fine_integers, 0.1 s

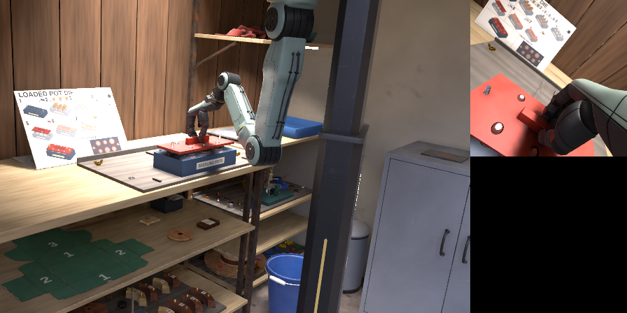R 461 -283 130, 1 -1 -100, 94 -35 1, 10, tips 20 40 148, 30 69 150, 9 70 150, -13 45 71. Base. Camera -223 1355 528, 29 -92 -25, -94 -32 8
46084,-28343,13041,25710,17788,-4,1004,1977,4029,14835,3025,6934,14983,909,6951,14967,-1329,4541,7074,0,0,0

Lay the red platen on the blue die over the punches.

45992,-28358,12526,25688,17774,2,0,2288,6829,13731,2788,5512,14415,739,5616,14277,-1334,4574,7112,-6,0,-6
